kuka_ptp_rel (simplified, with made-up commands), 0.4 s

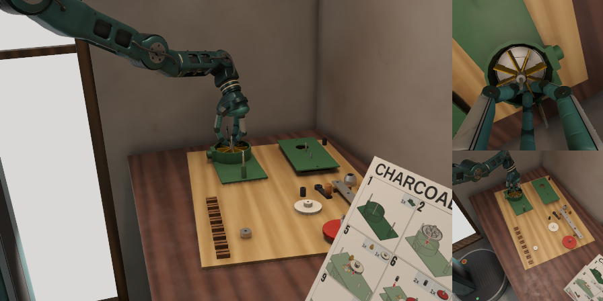R joints -30 53 28 -37 -89 -85, 565 208 57, -9 1 -100, -44 90 5, 10, tips 0 -13 151, 13 7 152, -10 6 151. Torso joints 757. Base. Camera 241 -1107 562, 21 91 -37, 97 -25 -5

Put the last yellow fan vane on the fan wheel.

PTP_REL {A1 -0.01, A2 -2.56, A3 8.28, A4 -0.05, A5 -4.54, A6 -3.40}
GRIP(17.8)
SET_thumb({thumb_x 0.0, thumb_y -1.4, thumb_z 0.5})
SET_middle({middle_x 0.4, middle_y -0.1, middle_z 0.9})
